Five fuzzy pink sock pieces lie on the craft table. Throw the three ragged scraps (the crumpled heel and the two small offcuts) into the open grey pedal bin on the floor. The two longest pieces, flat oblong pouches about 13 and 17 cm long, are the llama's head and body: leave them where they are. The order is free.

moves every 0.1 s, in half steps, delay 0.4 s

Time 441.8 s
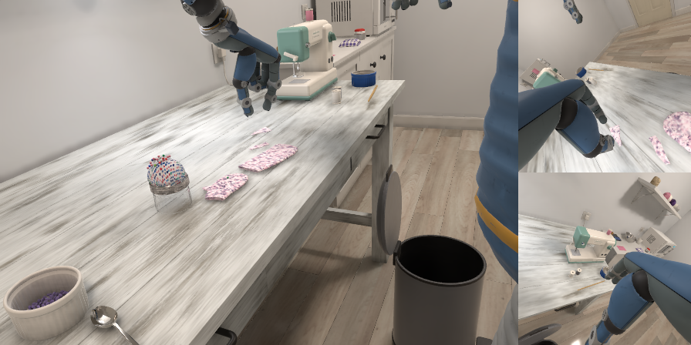C523 R603516542500600500470500595154t526483696i537667698m507668700r478668694e661377440 L490570520491599509424499435019t527457698i528394700m511430620r482435606e477437410

hold
Lt500496499i500503499m500500498r500500499
Lt500493499i501507499m500501495r500500495
Lt501488498i502511498m500501495
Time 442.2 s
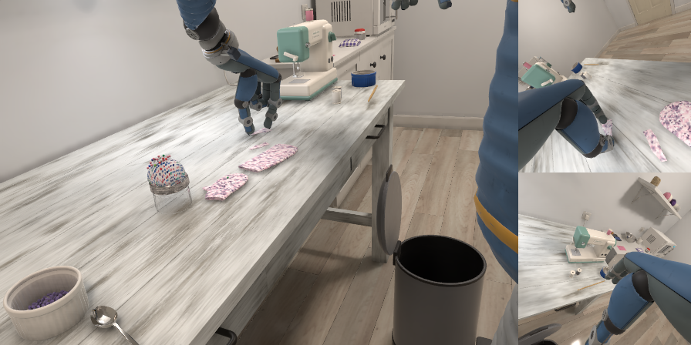C523 R603516542500600500470500595154t526483696i537667698m507668700r478668694e661376440 L490582521491599510424500435019t527457698i528394700m511430620r482435606e477447412

Lt502482496i503517496m500501495r500500495
L501500494t502479494i503521494m500500495r500500495
L501486494t501483495i502517495m500500495
L500464496t501488496i502512496m500500495r500499496
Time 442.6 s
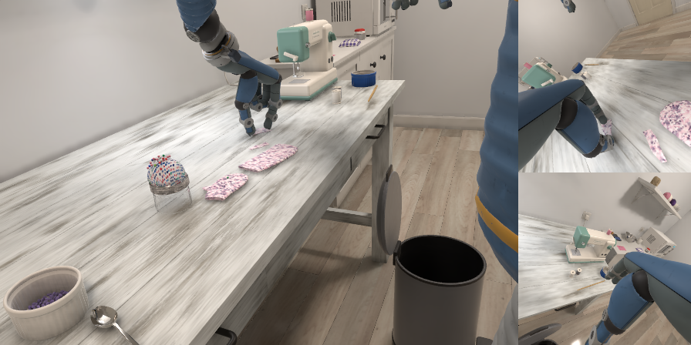C523 R603516542500600500470500595154t526483696i537667698m507668700r478668694e661377440 L490582521491599511424500435015t527454697i528396699m511430617r482435605e476448411

L502436497t501487496i502512496m500500495r500499496e513468506
L503410495t500486496i502513496m500500495r500499496e512448503
L504394493t500485496i502514496m500500495r500499496e513436498
L504390493t501484495i503515495m500499496r500499497e515436498
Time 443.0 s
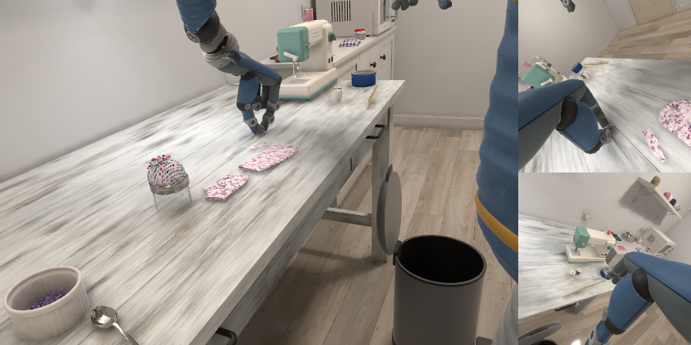C523 R603516542500600500470500595154t526483696i537667698m507668700r478668694e661377440 L490582521491599510424500435000t528439694i531412696m511430611r482435598e476448411

L504402493t501483494i503517494m500498497r500498498e518448502
L503422495r500498498
L502450497
Lt501482494
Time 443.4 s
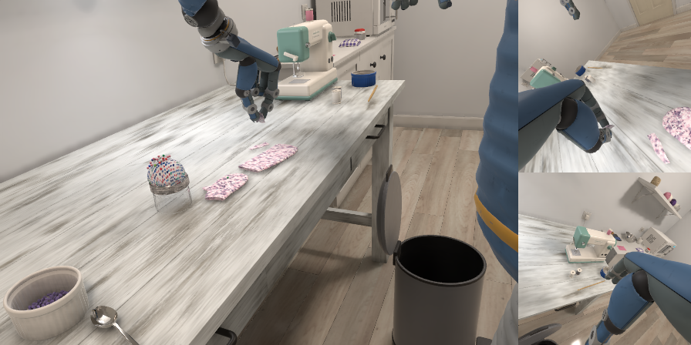C523 R603516542500600500470500595154t526483696i537667698m507668700r478668694e661376440 L490571520491599511424500435000t528438695i530411697m511430604r482434593e476438410

Li503517494
Lt500487496i502512496m500499499r499499499
Lt500493498i501507498m500499498
Lt499495499i500505499
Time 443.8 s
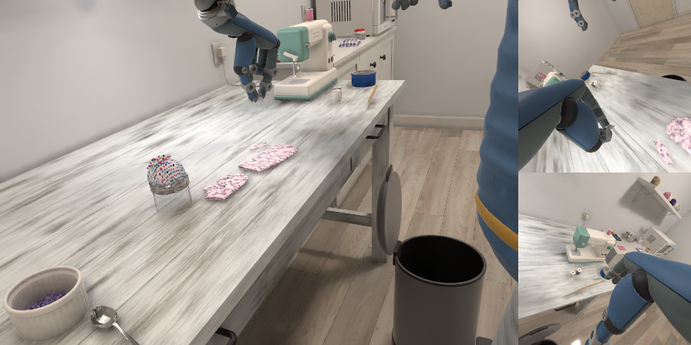C523 R603516542500600500470500595154t526483696i537667698m507668700r478668694e661376440 L490558520491599511424500435000t528438695i531412697m511428601r482432590e477427408

Lm499500500
L502496497m500500501
Lt500493498i501506498r500500501
L500496496
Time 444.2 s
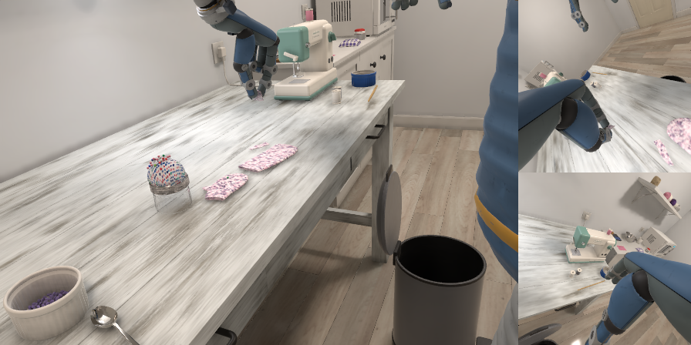C523 R603516542500600500470500595154t526483696i537667698m507668700r478668694e661376440 L490558520491599510424500435000t528439696i531411698m511427600r481431589e477427408

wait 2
L526496492501500498500
L554496488
L590496483502498497500
L617496480502496497500t500492498i501507498
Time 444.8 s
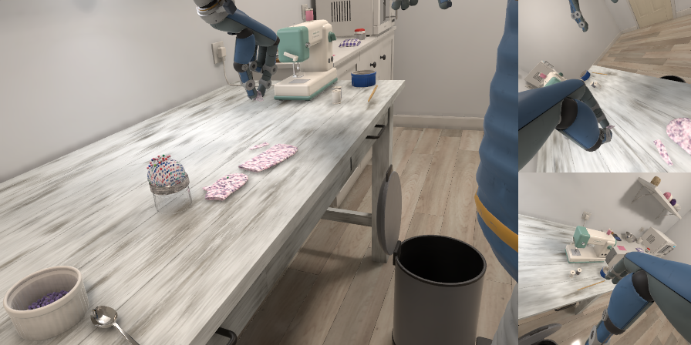C523 R603516542500600500470500595154t526483696i537667698m507668700r478668694e661376440 L490558520491599510424500435000t528439696i530411698m511427601r481431590e477427408

L637494476502494497500t500489497i502510497
L647494475500494496500t500487496i502513496
L650496473500494496500t501484495i503516495
L652496474501496494500t501481493i503518493
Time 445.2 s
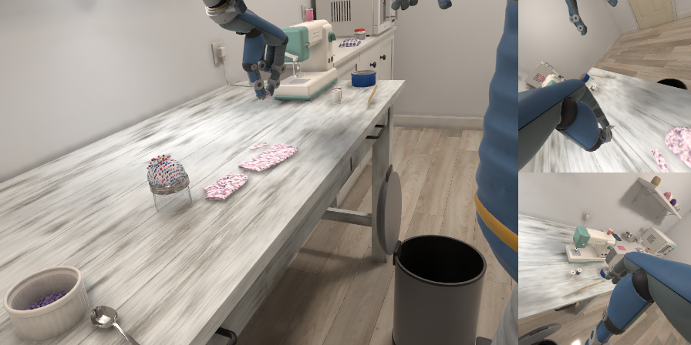C523 R603516542500600500470500595154t526483696i537667698m507668700r478668694e661376440 L498558518492599511425501434000t528439696i530411698m511427601r481431590e477425407

L653498472501496494500t501478492i503521492
L652502471501496494500i503521492
L652508471501496494500
L650514473502496492500
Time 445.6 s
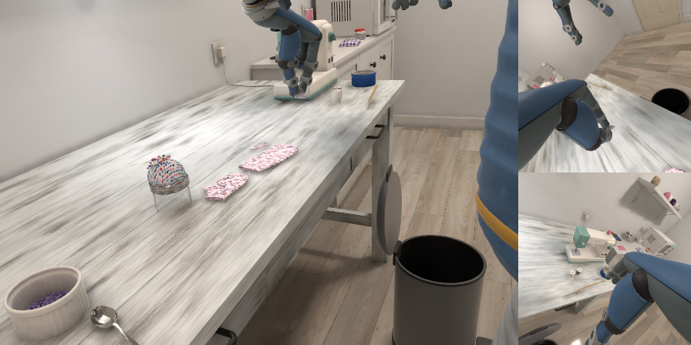C523 R603516542500600500470500595154t526483696i537667698m507668700r478668694e661376440 L520557515493599511427503431000t528439697i531412699m511427601r481431590e482419408

L649522472502494492500t502477492
L648528473502494492500
L645538474501494491500
L642546475502494492500e540574541
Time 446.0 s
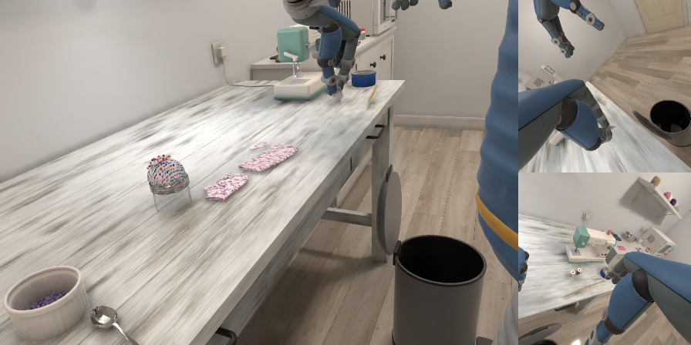C523 R603516542500600500470500595154t526483696i537667698m507668700r478668694e661377440 L544558511495599512429505429000t528439697i530413699m511427601r481431590e489417411

L638556474502494492500i504522492
L633568474502494492500
L623580475504494490500i504522491
L617590478504494490500t502475491
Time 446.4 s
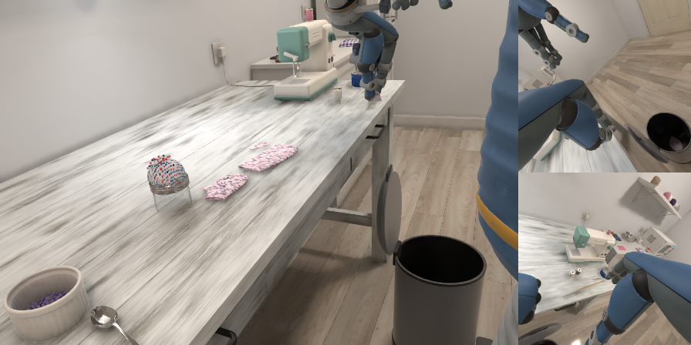C523 R603516542500600500470500595154t526483696i537667698m507668700r478668694e661377440 L566563508498599512432508427000t528439697i530412699m511427601r481431590e496420416

L607600479504494490500t501475491
L599608481505494491500i504522491
L588618483505494491500e520674513
L578626484505492491500e520680503
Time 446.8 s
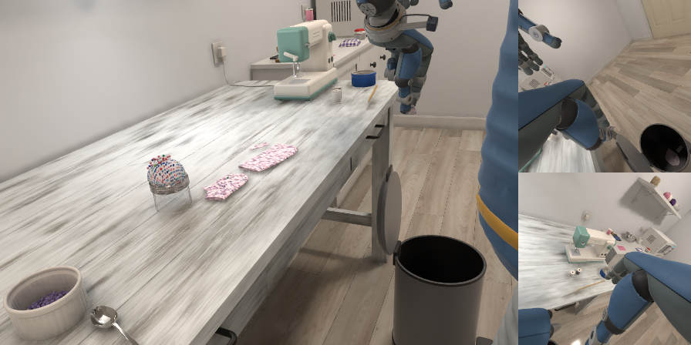C523 R603516542500600500470500595154t526483696i537667698m507668700r478668694e661377440 L587574505501599513435510424000t528439697i531413699m511427601r481431590e503431422

L565634486505492491500
L555638487505494491500
L545644488505494491500
L534646490505494491500
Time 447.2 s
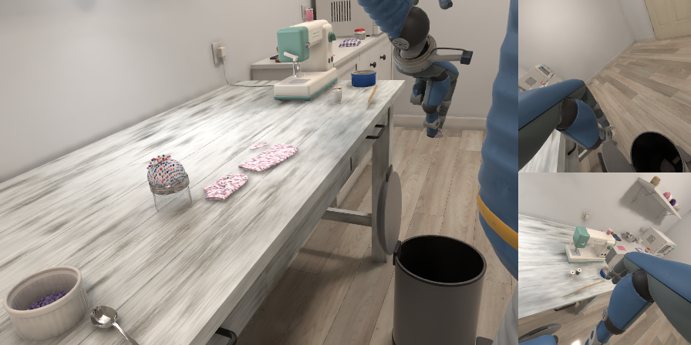C523 R603516542500600500470500595154t526483696i537667698m507668700r478668694e661377440 L603591502503599513438512422000t528439697i531413699m511427601r481431590e509451427

L527648491505494491500e530686451
L519650493507494493500
L511652493507494493500
L503652495506494494500
